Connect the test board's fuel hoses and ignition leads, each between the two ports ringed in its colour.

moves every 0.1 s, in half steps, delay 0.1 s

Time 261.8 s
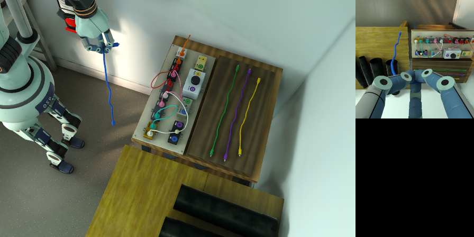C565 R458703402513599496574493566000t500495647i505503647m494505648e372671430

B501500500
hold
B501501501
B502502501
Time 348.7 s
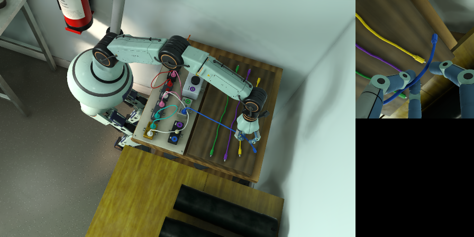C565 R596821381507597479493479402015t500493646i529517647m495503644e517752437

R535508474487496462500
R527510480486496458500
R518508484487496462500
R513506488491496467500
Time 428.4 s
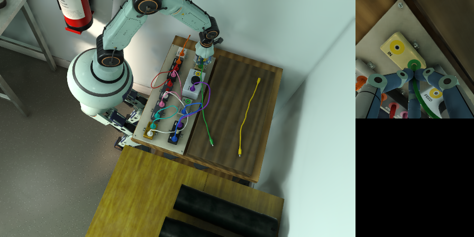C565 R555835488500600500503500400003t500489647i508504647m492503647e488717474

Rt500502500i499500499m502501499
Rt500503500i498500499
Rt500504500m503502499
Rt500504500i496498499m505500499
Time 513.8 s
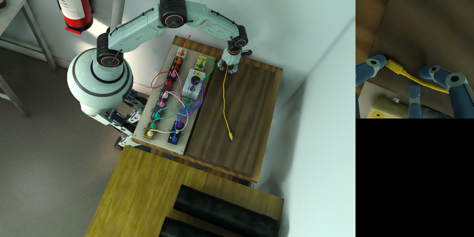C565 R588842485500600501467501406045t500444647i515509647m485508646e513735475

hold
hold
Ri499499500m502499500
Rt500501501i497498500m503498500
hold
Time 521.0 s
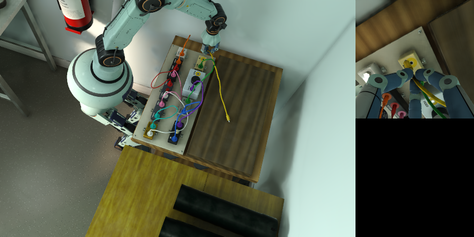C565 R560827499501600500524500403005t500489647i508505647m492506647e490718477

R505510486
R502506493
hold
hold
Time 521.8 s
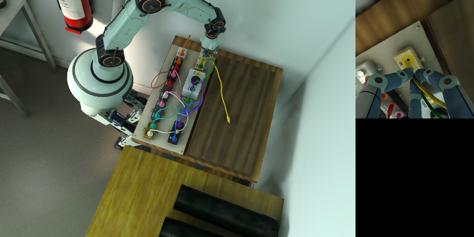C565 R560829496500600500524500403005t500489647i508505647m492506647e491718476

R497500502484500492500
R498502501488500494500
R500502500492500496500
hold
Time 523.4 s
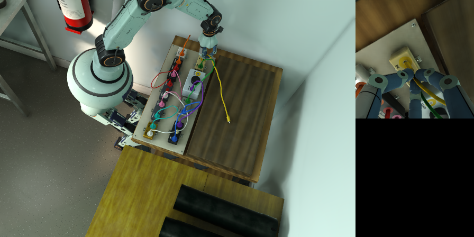C565 R560833497506599488524487404004t500490647i508506647m492506647e491719479

R496514505505502504500m501498499
R495510506513500508500t500497502
R494508505518500507500t500497502m502496499
R494508505518500507500t500497502i497498499m502494499
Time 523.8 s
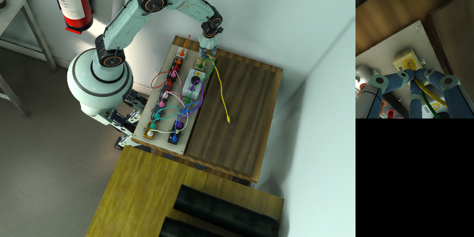C565 R559834498503600494524493403004t500490647i509505647m492506647e492719479

Ri496497498m503493498
R500506503504500502500t500500499i494497498m504493498
Rt500503497i493497497m505494497
R498504501t500506495i492499497m505496497
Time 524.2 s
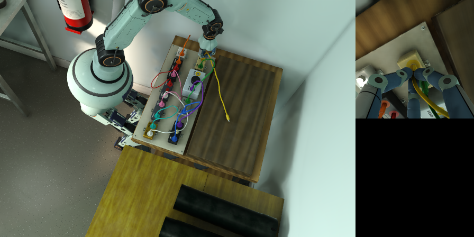C565 R559835499500600500524500403004t500487648i508503647m492502647e493719478

hold
hold
hold
hold
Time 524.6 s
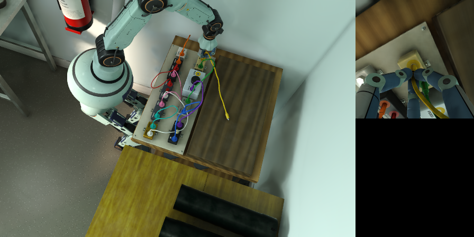C565 R559835499500600500524500403003t500487646i507503647m492502646e493719478

R498502504
R499502506
R499506506
R500510503
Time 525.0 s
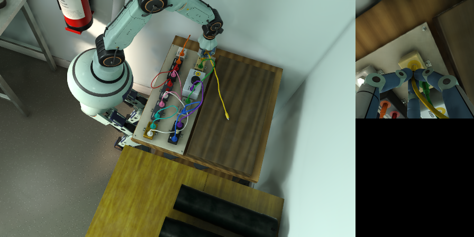C565 R559835500500600500524500403003t500487646i507503647m492502646e493719478

R498512501t500504500i500501499m501502500
R498512501t500506501m502504501
R498512501t500509501m502506501
Rt500509499i498499499m502505501
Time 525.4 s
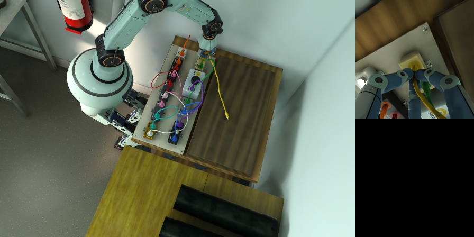C565 R558835500500600500524500403004t500489648i509506647m493505646e493719478

Rt500508497i496496499m501502501
Rt500504495i494491498m501498501
hold
hold
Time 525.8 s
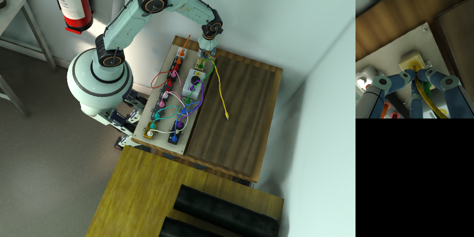C565 R558835500500600500524500403004t500492647i509507648m493507647e493720478

R498510504t500498499i497496497m500495498
R496512505i496495496m499494497
R496514505i494495495m499493497
R498514504t500503499i494495496
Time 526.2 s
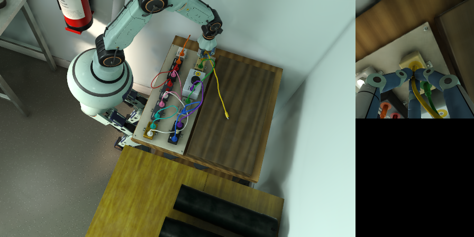C565 R558836500500600500524500403004t500487647i508503646m492503646e493720478

R498514501t500507498i493497497m501496499
R498514501t500511497i494498499m503499501
hold
Rt500504498i500501502m502502501
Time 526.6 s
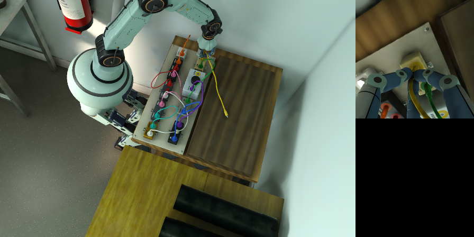C565 R558836500501600500524500403003t500487648i507504645m491503646e493720478

Rt500506497i501501502m504503501
Rt500508496i501501503m505503501
Rt500510495i501500503m506504501
R500512500t500511494i501499502m506502500
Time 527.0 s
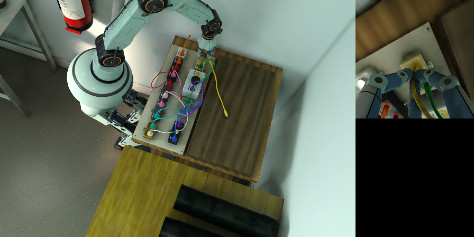C565 R558836500501600500524500403004t500489647i508506648m493505647e493720478

R500508500t500510494i499496499m505499498
R500502500
R502502499
hold
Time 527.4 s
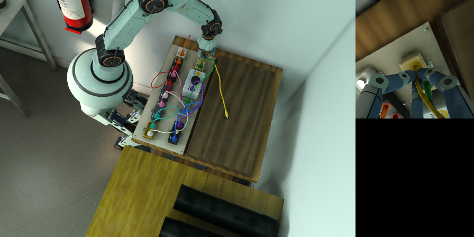C565 R558836500500600500524500403004t500493645i510507649m494508648e493720478

hold
R501500502t500495502i495495495m497492497
Rt500493504i493492493m496489496
Rt500492504i492491492m495487495
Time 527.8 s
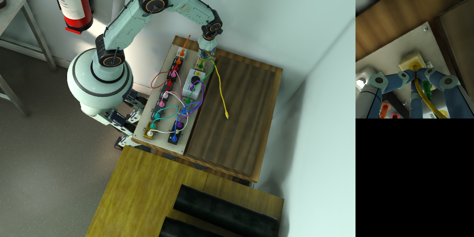C565 R558836500500600500524500403004t500490646i509506648m492505647e493720478

R500500500t500496503i490491492m499490495
Rt500502499i490492493m503497498
Rt500505498i490493495m508507502
Rt500500497i499499497m500508502
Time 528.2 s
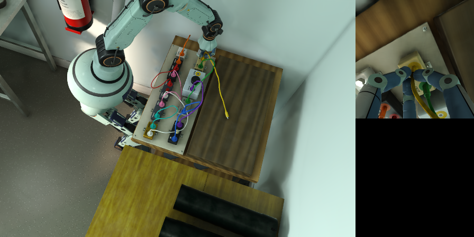C565 R559837500500600500524500403006t500486649i507503645m489495643e494720478

Rt500497496i507503498m490508500
Rt500496496i511504499m489505499
Rt500498499i511504498m488502498
Rt500500501i505503501m498502501
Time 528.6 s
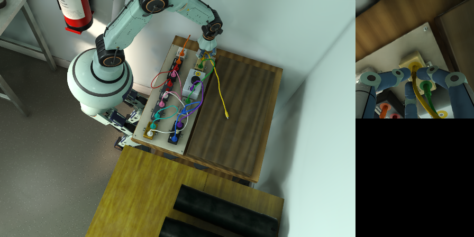C565 R558836500500600500524500403018t500484644i514506644m482501643e493720478

Rt500501502i498501502m504504502
Ri496500503m507504503
Rm505503502
Rm503502501
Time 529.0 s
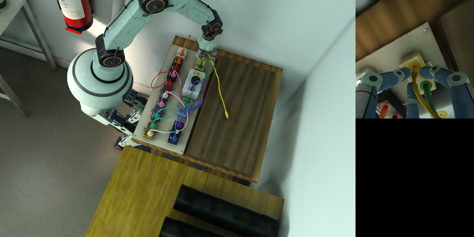C565 R558836500500600500524500403017t500484646i515508646m484506646e493720478

hold
Rm501501500
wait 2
Rt500506500i493497500m507496500
hold
Ri494497500m506497500
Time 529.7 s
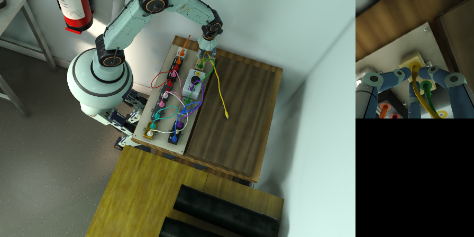C565 R558836500500600500524500403013t500486647i513507646m487507647e493720478

hold
Rt500502500i496498500m505498499
Rt500503500i495497499m506497498
Rt500504499i494496498m508497497
Rt500505497i493496496m509496495
Ri492495495m510496494
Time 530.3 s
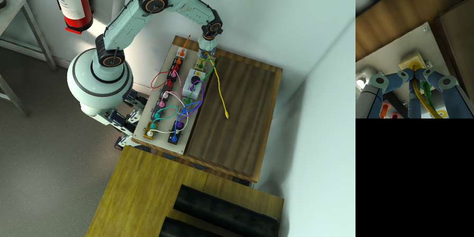C565 R558836500500600500524500403003t500490647i508504648m492504647e493720478

Rt500506496i492495494m511495493
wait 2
R500502500
R500504500
R500508500
R500512500t500501500i498500500m501500500
R500516500t500501501m502500500
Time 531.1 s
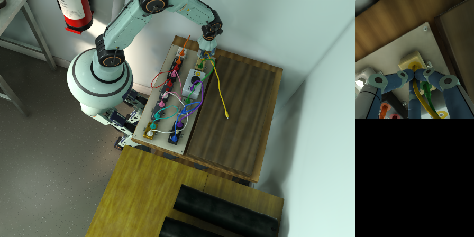C565 R558837500500600500524500403003t500490646i508504647m492504647e493720478

R500520500i497499500m503499500
R500522500i495498499m504499500
R500524500t500503499i494498498m505499500
Rt500503498i493498498
R500526503
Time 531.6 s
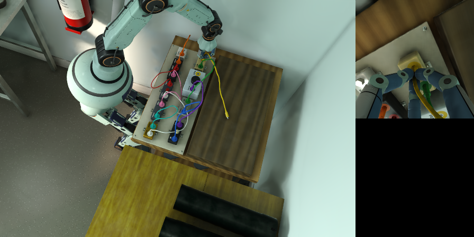C565 R558837499501600500524500403003t500489647i508504647m492504646e494720478

hold
R500522503
R500510503
R500498503t500502499i498500499m501500500
R498498501t500503499i497499498
R500500500t500503498i495498495
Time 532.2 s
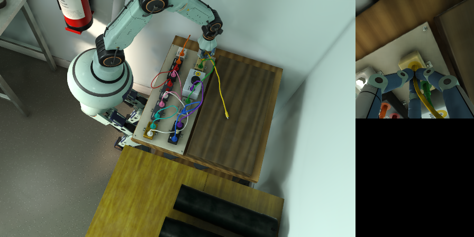C565 R558836500500600500524500403005t500490647i509506648m492505648e493720478

Rt500504498i493496494m503498497
Ri492495494m504497497
Ri491494494m505496496
Rt500492500i507504500m493504500
Rt500490500i509505501m491505500
Rt500490500i510505501m491505500
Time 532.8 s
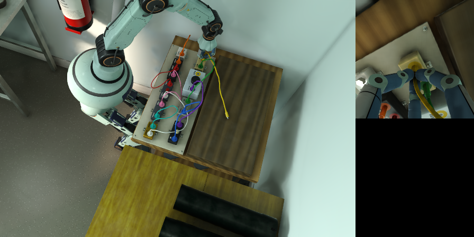C565 R558836500500600500524500403006t500489646i509506646m491505646e493720478

Rt500497500i504502500m496502500
Rt500501500
R502504499i499499500m501499500
R506508498
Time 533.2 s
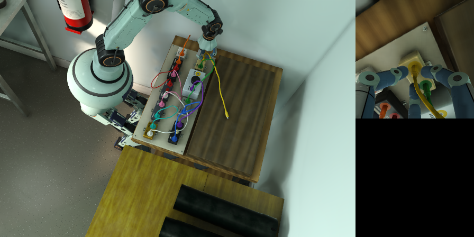C565 R558836500500600500524500403023t500481646i517510646m483510646e493720478

R516508495
R524504492i499500500
R524502492
R520502493
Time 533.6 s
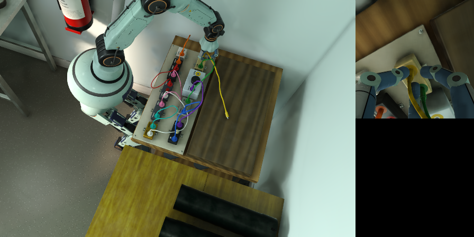C565 R561838499500600500524500403020t500482646i516509646m484509646e496721478

hold
hold
Rt500501500i503501500m502499500
R500500500t500506501i504502499m505497500
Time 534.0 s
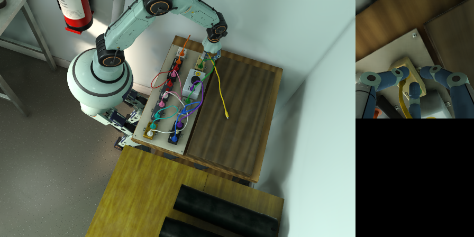C565 R564838498500600500524500403020t500482646i516509646m484509646e497722478

Ri504502499
Rt500507500i505503500m506497499
Rt500509498i506504501m507496498
Rt500508497i506504501m507496497
